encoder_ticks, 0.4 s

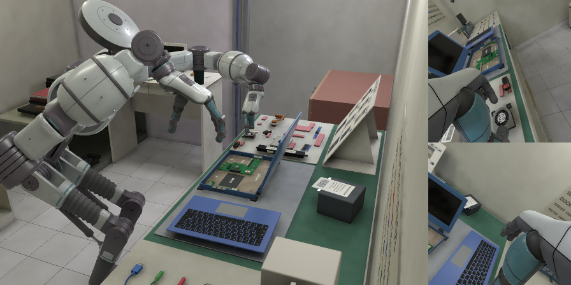R joints 138 92 -64 118 -97 94 -143, 560 -536 310, 1 0 -100, 97 -25 1, 119, tips 21 -14 152, 30 130 154, 6 130 155. L joints 124 52 -88 104 116 -65 -48, 694 125 39, 0 0 -100, 8 100 0, 32, tips 24 -22 138, 24 -93 137, 8 -54 92. Torso joints 277. Base. Camera 718 -1581 754, -9 91 -41, 100 10 -1
3613,3093,1323,3390,949,3121,424,119,21,-14,152,30,130,154,6,130,155,3463,2634,1050,3227,3366,1311,1498,32,24,-22,138,24,-93,137,8,-54,92,277,0,0,2048

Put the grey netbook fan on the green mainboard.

3613,3093,1323,3390,948,3121,424,119,21,-14,152,30,130,154,6,130,155,3461,2633,1049,3226,3363,1312,1498,32,24,-22,136,24,-94,138,8,-54,92,277,0,0,2048
